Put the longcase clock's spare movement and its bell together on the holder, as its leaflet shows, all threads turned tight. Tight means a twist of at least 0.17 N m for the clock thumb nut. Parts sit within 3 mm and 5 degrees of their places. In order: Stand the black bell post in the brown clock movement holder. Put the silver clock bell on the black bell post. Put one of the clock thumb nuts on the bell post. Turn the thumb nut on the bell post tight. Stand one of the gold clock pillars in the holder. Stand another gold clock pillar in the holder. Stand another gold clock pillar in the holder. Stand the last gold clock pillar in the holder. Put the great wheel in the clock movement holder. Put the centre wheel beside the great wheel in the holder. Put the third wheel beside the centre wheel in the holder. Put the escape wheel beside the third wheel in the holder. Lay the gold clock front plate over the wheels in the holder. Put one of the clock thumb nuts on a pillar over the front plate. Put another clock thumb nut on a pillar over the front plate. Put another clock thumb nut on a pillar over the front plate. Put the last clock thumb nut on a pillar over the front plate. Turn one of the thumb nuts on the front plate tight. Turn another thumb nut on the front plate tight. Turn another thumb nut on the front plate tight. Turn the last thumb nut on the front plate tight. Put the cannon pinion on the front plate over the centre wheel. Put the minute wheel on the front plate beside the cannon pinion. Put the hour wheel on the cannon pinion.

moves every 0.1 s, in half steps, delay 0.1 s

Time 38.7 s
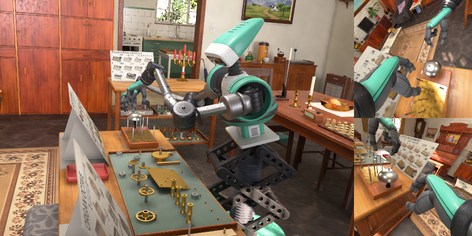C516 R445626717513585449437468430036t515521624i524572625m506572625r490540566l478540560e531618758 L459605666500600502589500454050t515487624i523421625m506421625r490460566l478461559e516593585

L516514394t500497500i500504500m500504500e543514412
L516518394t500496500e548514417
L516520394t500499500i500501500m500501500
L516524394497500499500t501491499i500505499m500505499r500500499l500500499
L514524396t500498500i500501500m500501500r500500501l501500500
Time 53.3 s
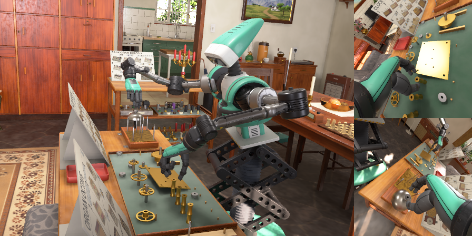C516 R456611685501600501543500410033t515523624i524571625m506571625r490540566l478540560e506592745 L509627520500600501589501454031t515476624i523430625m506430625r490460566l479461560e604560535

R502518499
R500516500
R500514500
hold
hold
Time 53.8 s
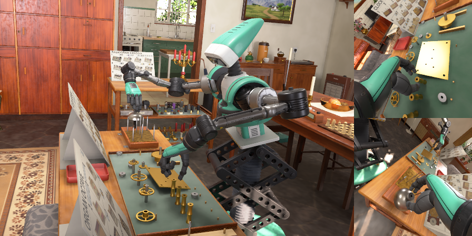C516 R456616686501600501543500410033t515523624i524571625m506571625r490540566l478540560e507595746 L509627520500600501589501454031t515476624i523430625m506430625r490460566l479461560e604560535

hold
Rt500504500i500495500m500495500
R500500500500502500500
Rt500504500i500495500m500495500
Rt500504500i500495500m500495500
Ri500495500m500495500
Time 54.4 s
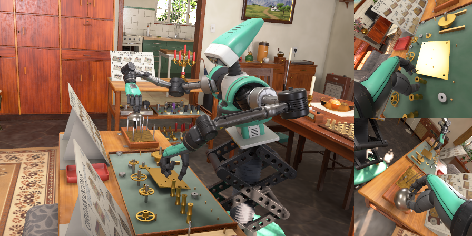C516 R456616686501600501543500409023t515527624i524565625m506565625r490540566l478540560e508595746 L509627520500600501589501454031t515476624i523430625m506430625r490460566l479461560e604560535

R502500499500506500500t500504500i500494500m500498500
R500500500500524500500t500503499i500498499
R500500500500548500500t501510497i499496498m500496498r500500498l501500498
R501500502502576499500t501512497i499496498m500495498r500500497
R501500502502596499500i499495498r500500497l501500497e549502566
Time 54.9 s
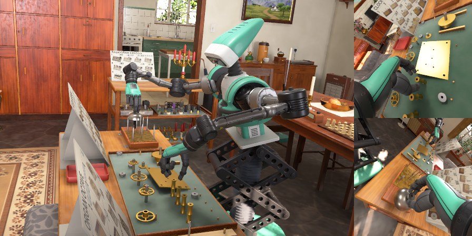C516 R456616685501600501526501404019t515529624i524562625m506563625r490540565l478540559e510596750 L509627520500600501589501454031t515476624i523430625m506430625r490460566l479461560e604560535

R501498502501606502500t502512497i499494498m500494497r500500497
R501498502501608502500t503513496i499492498m500493497r500500497l501500498
R500500500501608502500t503514496i498491498m500492497r500500497l500500498
R500500500500608500500t503515496m499491497r500500497l500500498
R500500500500610500500r500501497l500500498
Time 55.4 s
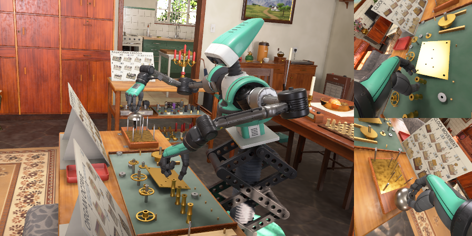C516 R456617685502600502440503420017t515531624i524562625m507563625r490540561l479540555e521595764 L509627520500600501589501454031t515476624i523430625m506430625r490460566l479461560e604560535

R500500500501610502500l500501498
R500500500503610501500
R500500500502610499500r500501499l500501498
R500500500502610499500e446500425
R500500500502606499500e445462434
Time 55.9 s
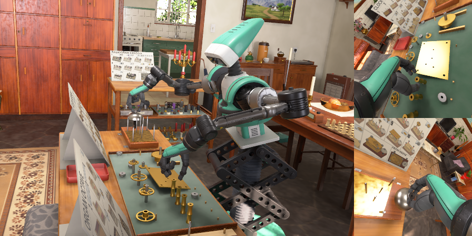C516 R456617685501600500400501506017t515530624i524562626m506562625r490541557l478541552e515597756 L509627520500600501589501454031t515476624i523430625m506430625r490460566l479461560e604560535

R499500498504594499500m500493497r499501499l500501499e447404454
R500498500504582499500e457372466
R501498502502578499500e470370459
R501498504502588499500e479376442
R499498504502602499500e483390423
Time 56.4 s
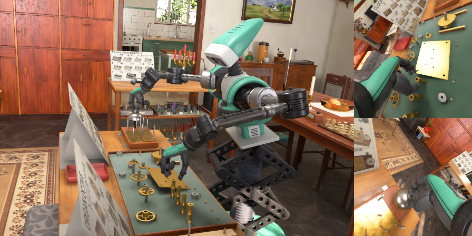C516 R456617685501600501442500581017t515530624i524562626m506562625r490542556l478542551e502569740 L509627520500600501589501454031t515476624i523430625m506430625r490460566l479461560e605560535

R499496504500610500500e490410419
R499496503500610500500e493440420
R499496503500610500500e498458429
R501496502502604499500e502466434
R503496501502582499500e512450433 Le500500500
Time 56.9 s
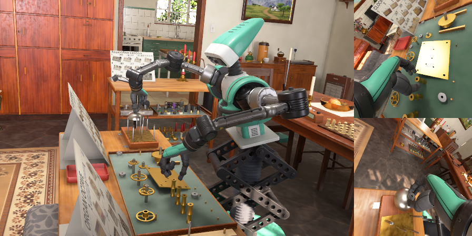C516 R456617685501600501525499597017t514530624i523561625m506562625r490542556l478542551e501554724 L509627520500600501589501454031t515476624i523430625m506430625r490460566l479461560e604560535

R501496502500560500500t504517494r500501499e521438428
R501494502499540503500e521446436
R499494503499520503500
hold
R501498502499500498500
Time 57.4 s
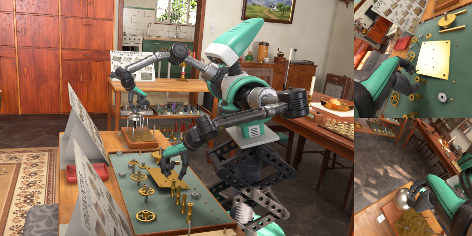C516 R456616685501600501569499572017t515530624i523562626m505562625r490543556l478542551e505543709 L509627520500600501589501454031t515476624i523430625m506430625r490460566l479461560e605560535

hold
hold
Rt502510497i499495498m500495498
Rt500502500i500499500m500499500
Rt500499500i500501500m500501500
R501498502498492501500t500499500i500502500m500501500
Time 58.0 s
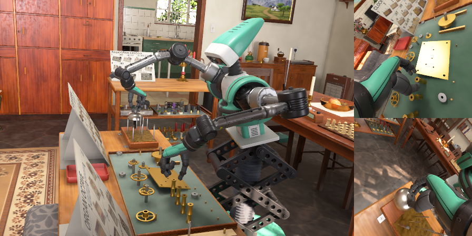C516 R456616686501600501570498572018t514529624i523562626m505563626r490543556l478542551e504543709 L509627520500600501589501454031t515476624i523430625m506430625r490460566l479461560e604560535

R501500502499474498500t501499500i500502500m500502500e501500515
R502500499499450498500t501498500i500503500m500502500e496506533
R502502499499422498500t501496500i500506500m500505499r500498502l500499502
R500500500500402500500t500495500r500499503l500499503
R502498499500392500500t500498500m501503500r500498507l501498506
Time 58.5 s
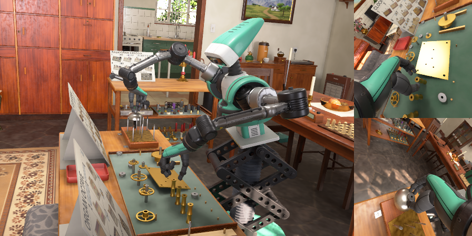C516 R456616686502600501533499594028t515525624i523568626m505568625r490542557l478541552e506541716 L509627520500600501589501454031t515476624i523430625m506430625r490460566l479461560e604560535

R502498499500390500500l501499503
R502500499499390498500t500501500r500500503e521490582
R501500502499390498500t500501500r500500502l500500502e518512599
R499502503500390500500r500500502e522522606
R500500500498390501500r500500502e530530610
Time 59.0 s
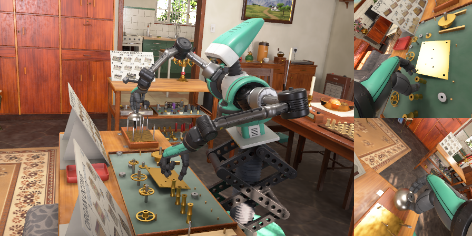C516 R456616686502600501439501579031t515524624i523569626m506570626r490540563l478540557e511539737 L509627520500600501589501454031t515476624i523430625m506430625r490460566l479461560e604560535

R502498499498390501500r500500502l500500502
R501500502498392501500
R501502502500390500500l501500501
R501502502499392498500l501499501e541560581 L500500500
R499502503497398499500
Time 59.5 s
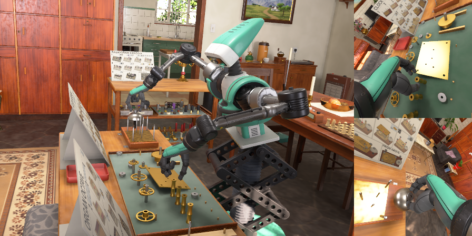C516 R456616685501600502400501502030t515524624i523570626m506570626r490540566l478540559e519547758 L509627520500600501589501454031t515476624i523430625m506430625r490460566l479461560e604560535

R497500503497404499500
R499500503497410499500
R499500503497412499500
R498502501497412497500e486550502 Le500498500
R500502500497406497500e468564487
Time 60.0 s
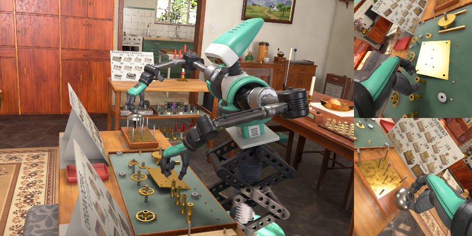C516 R457616685501600502434502425030t515524624i523570626m506570626r490540566l479539560e524558768 L509627520500600501589501454031t515476624i523430625m506430625r490460566l479461560e604560535

R500504500497398497500
R500502500497392497500
R499498498499390496500
R501498497499390496500e435506416
R501500497499388498500
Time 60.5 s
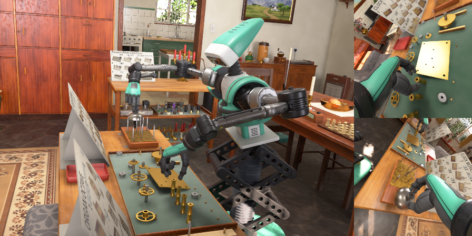C516 R456616686500600501528501404030t515524624i523570626m506570626r490540566l479539560e510570755 L509627520500600501589501454031t515476624i523430625m506430625r490460566l479461560e604560535

R501498497499388498500e444496399
R501500497501390497500
R501498497501400497500e464490404
R502500499503408497500
R502498499504412499500e486456420
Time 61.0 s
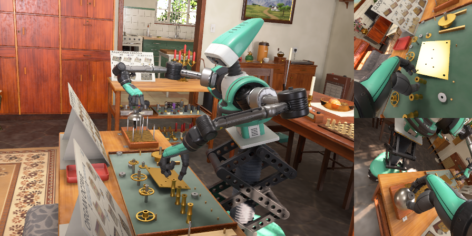C516 R456616686501600499591499460030t515524624i523570626m506570626r490540566l479539560e501569736 L509627520500600501589501454031t515476624i523430625m506430625r490460566l479461560e604560535

R501498497502412499500e496432423
R500494500503414501500e503426432
R501496502502422499500e507450451
R501498502502434499500
R500498500502460499500e506484485
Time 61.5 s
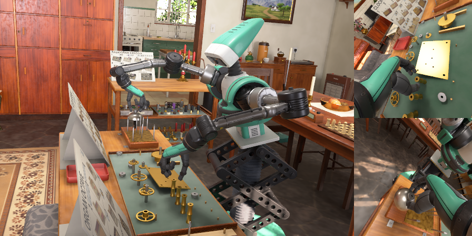C516 R456616686501600500592499539030t515524624i523570626m506570626r490540566l479539560e500555718 L509627520500600501589501454031t515476624i523430625m506430625r490460566l479461560e604560535

hold
R500498500500498500500
hold
hold
Rt500502500i500497500m500497500
Rt500505500i500494500m500494500
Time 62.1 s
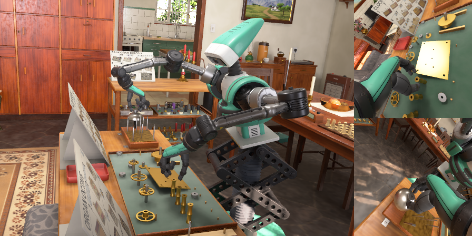C516 R456616686501600501586498550030t515524624i523570626m506570626r490540566l479539560e500554717 L509627520500600501589501454031t515476624i523430625m506430625r490460566l479461560e604560535

Ri500494500m500494500
R500500500500502500500t500504500i500494500m500494500
Rt500499500i500494500m500494500
R500500500500506500500i500494500m500499499
R500500500500524500500t500505499i500498499m500497498
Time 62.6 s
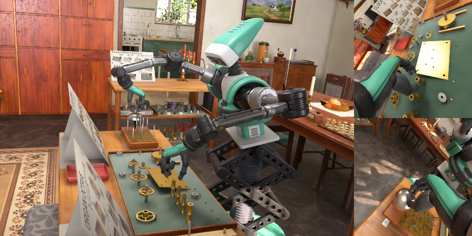C516 R456616686502600501587498549020t515528625i524562626m506563626r490540566l479539560e500554717 L509627520500600501589501454031t515476624i523430625m506430625r490460566l479461560e604560535

R500502500500548500500t501512497i499495497m499494497r500500498l500500498
R499502498501576502500t501516496i498493497m499491497r500500497l501500497
R500500500501598502500t501512497i499494498m500493497r500500497
R500500500498608501500m500492497r500500497l501501497
R498502501498610501500t501512496i499492497m500491496r500500497
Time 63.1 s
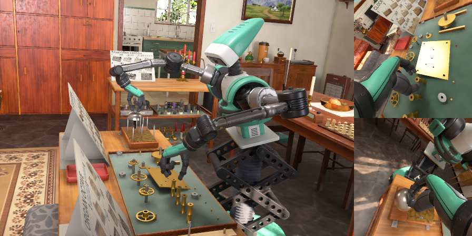C516 R456616686501600502600499501017t515530624i524561625m506563626r490540563l479539557e500557723 L509627520500600501589501454031t515476624i523430625m506430625r490460566l479461560e604560535

R498502501498612501500t501514496i498492497m499490496r500500497l500500498e525514603
R498502501500612500500t501515496r500500497l500500498e536520610
R496500501499612503500l500500498
R496500501499612503500r500501497l500501498
R497500503499612503500
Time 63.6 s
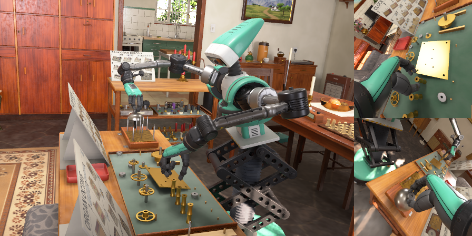C516 R457616685502600502556500417016t516530624i524561625m506563625r490540559l479540553e507560748 L509627520500600501589501454031t515476624i523430625m506430625r490460566l479461560e604560535

R497502503501610502500e562482574
R497502503501604504500t499514496i498490497r500501499l500501499
R497502503499600504500e552460538
R495502504499592504500
R496502506501584502500i498491497r499501499
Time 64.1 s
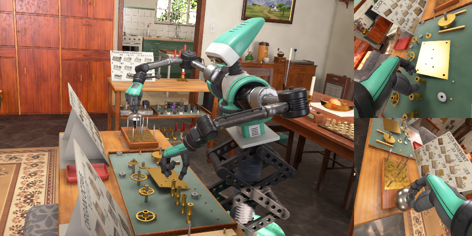C516 R457616685502600501456502410016t516530624i524561625m506563625r490542557l478541551e523552765 L509627520500600501589501454031t515476624i523430625m506430625r490460566l479461560e604560535

R496502506501580502500e515474501
R497502505501582502500e503500503
R497502505503584501500t498515495r500501500e489514499
R497502505503588501500
R497502505503598501500
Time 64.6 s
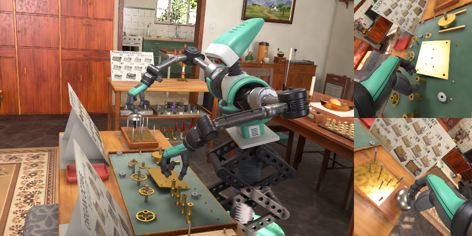C516 R457616685503600500407502463017t516530624i524561625m506562625r490543556l478541551e523550763 L509627520500600501589501454031t515476624i523430625m506430625r490460566l479461560e604560535

R498500507505608503500
R498500507505612503500
R498500507504612501500e450472407
R500500506503612501500
R502500506504612501500t498517495i499493498m500492497e456496405
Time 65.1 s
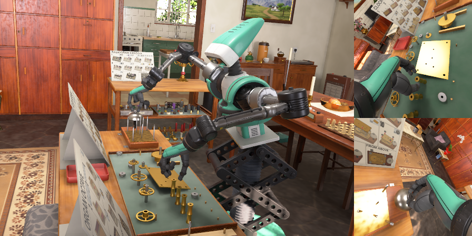C516 R456616685501600499411502546017t516529624i524560625m506562625r490543556l478541551e513544748 L509627520500600501589501454031t515476624i523430625m506430625r490460566l479461560e604560535

R501500504504610499500e465496406
R501500504502610499500
R503498503502612499500e472520427
R503500503502612499500
R503500503502610499500e484518440
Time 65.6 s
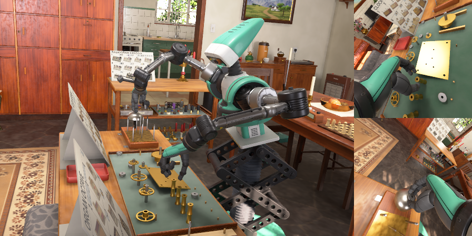C516 R456616686501600500491500600017t514529624i524559625m506562625r490543556l478541551e505545726 L509627520500600501589501454031t515476624i523430625m506430625r490460566l479461560e604560535

R504500501502600499500e491514453
R504500499502580499500e503486446 Le500504500
R502500499500558500500e517462436
R502496499499532503500e518462452
Rt502517495i498495498m500491496
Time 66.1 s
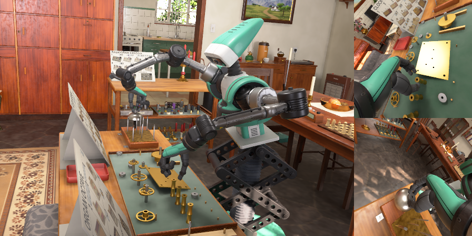C516 R456616686502600501565498576016t513529624i524559625m506562625r490543556l478541551e504545711 L509627520500600501589500454031t515476624i523430625m506430625r490460566l479461560e604560535

hold
hold
Rt502513497i499495499m500492497
Rt500504499i500498500m500497499
Rt499500500i501500500m500501500
